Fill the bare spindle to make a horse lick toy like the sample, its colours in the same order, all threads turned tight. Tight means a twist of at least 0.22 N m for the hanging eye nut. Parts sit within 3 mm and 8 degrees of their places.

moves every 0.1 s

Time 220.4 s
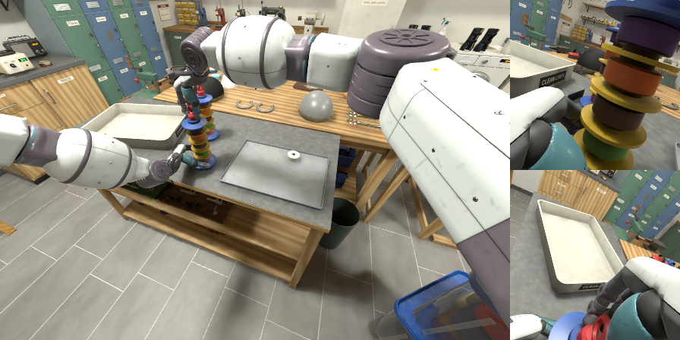C544 R440587416499600500436500576018t516534653i534574655m508569654e554529337 L439641414567561542543514411087t532495653i530390655m510386654e368531308 E498545

R497502502500511499500
R497501502500510499500
R497501502500507499500t516527492m500488494
hold
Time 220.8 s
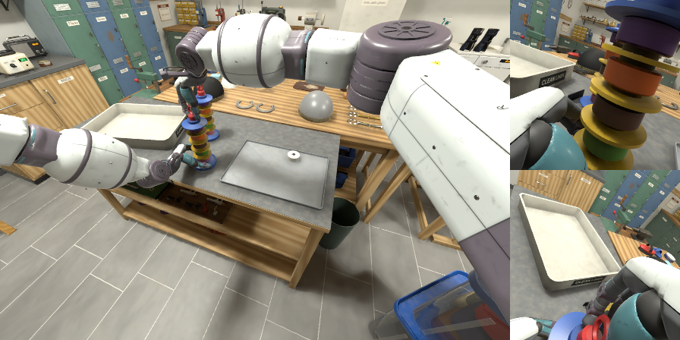C544 R440587416500600500444500583017t515534652i534574654m508569654e553527336 L439641414567561542543514411087t532495653i530390655m510386654e368531308 E498545

Rt518527492
hold
R499502503500500500500
Rt520527492
hold
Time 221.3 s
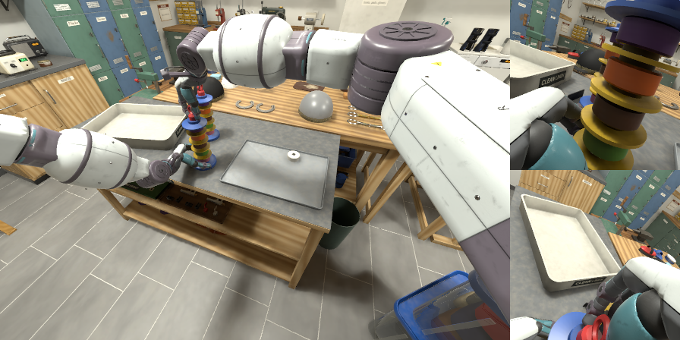C544 R440587416500600501443499582017t516534653i535574654m508569654e553527337 L439641414567561542543514411087t532495653i530390655m510386654e368531308 E498545

Ri496485494
hold
Rt516526492m500489494
R498502502499503500500t509513498i498493498m500495498
R497502502499504500500t501500500i501500500m499500500
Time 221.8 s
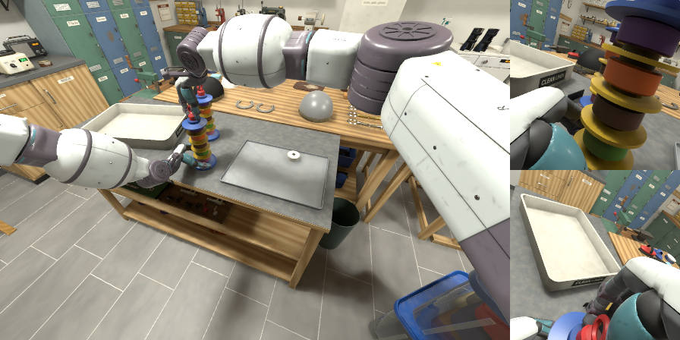C544 R440587416499600500443500582018t516534653i534574655m509569654e553527336 L439641414567561542543514411087t532495653i530390655m510386654e368531308 E498545

R496501502500505499500t500499500m499500500
R496502502500504499500i500501500m500501500
R497502501500503500500t502500500
R498502502499503500500t502500500i499502500m500502500
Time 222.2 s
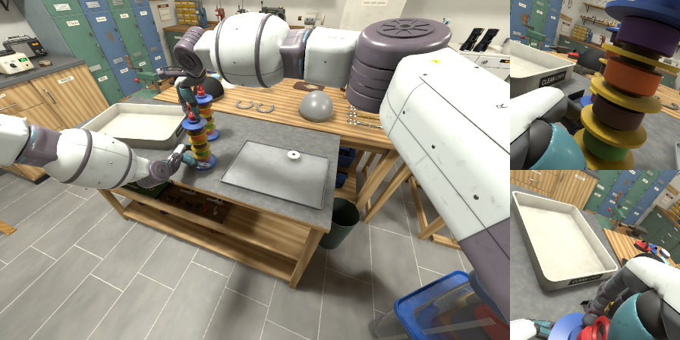C544 R439587416500600500447500585023t514530653i535576655m508571655e552526336 L439641414567561542543514411087t532495653i530390655m510386654e369531308 E498545

Rt503497500i500506500m500506499
Rt506494500i500511500m500513499
R498503502t507491500i499512500m501519499
Rt505494500i499508500m501514500
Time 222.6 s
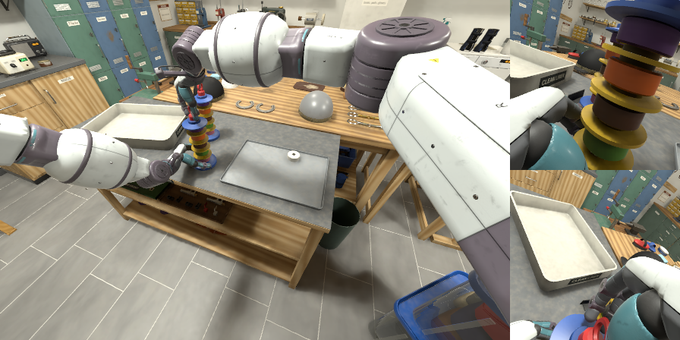C544 R439587416500600500449500586040t520525653i534586655m508584654e552526337 L439641414567561542543514411087t532495653i530390655m510386654e369532308 E498545

Rt501499500m501506500
Rt500503501
R499503503500497500500t499500500i500503500m500502500
R499503503500485500500t500499500i500504500m500503500
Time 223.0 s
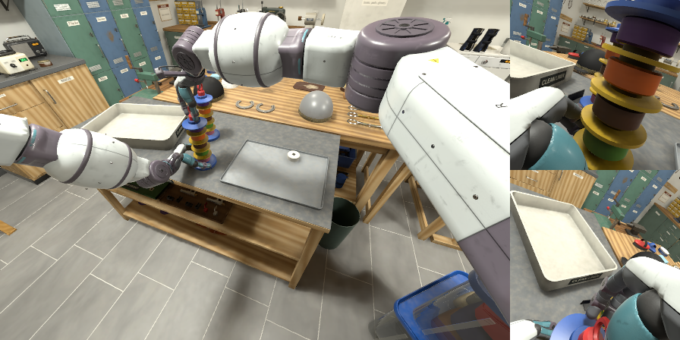C544 R439587416500600500447500585046t521524653i534590655m509590654e552526337 L439641414567561542543514411087t532495653i530390655m510386654e369531308 E498545

R500504503499473500500t500499500
R501504503499467500500
R500503503499466500500e495523502
R499503503499466500500
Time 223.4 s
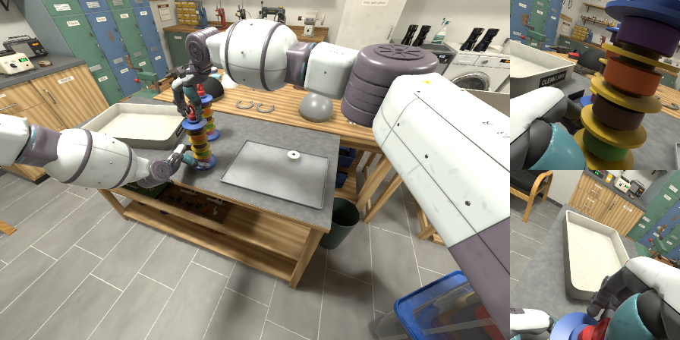C544 R439587416500600500416500554050t521523653i534593655m509593654e552535337 L439641414567561542543514411087t532495653i530390655m510385654e368531308 E498545

R498503503499469500500
R499504503499481500500
R499503503499493500500
hold
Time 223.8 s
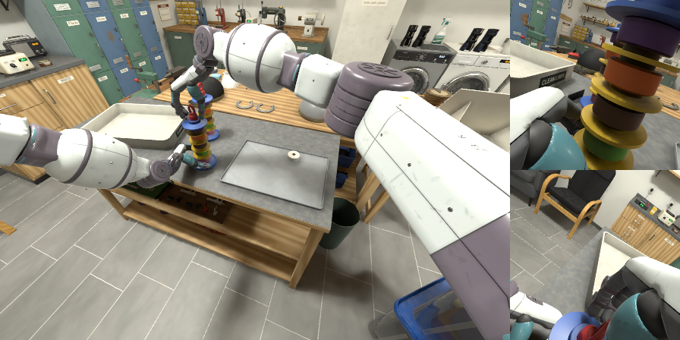C544 R439587416500600500404500527050t521523653i534593655m509593654e548541337 L439641414567561542543514411087t532495653i530390655m510386654e369532308 E498545

hold
hold
Rt500502500i500499500
Rt500505500i500496500m500497501
Rt500506500i500495500m500496501
